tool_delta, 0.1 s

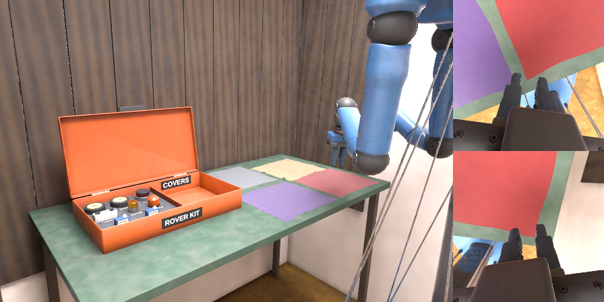R 643 353 1449, -11 99 8, 52 -1 85, 22. L 445 355 1271, -1 99 13, 100 0 8, 22. Base. Camera 492, 0 24 97, 100 -1 0

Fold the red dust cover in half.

R500500500500500500522 L500500500500500500522 B500500500
